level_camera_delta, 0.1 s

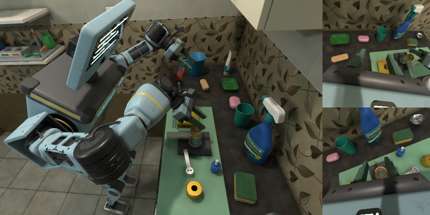R 122 502 469, 72 67 -17, -26 3 -96, 46. L 107 402 735, 72 61 -32, -41 0 -91, 60. Base. Camera 662, -5 67 74, 100 7 0

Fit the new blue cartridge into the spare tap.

R509501469500518501500 L500500500
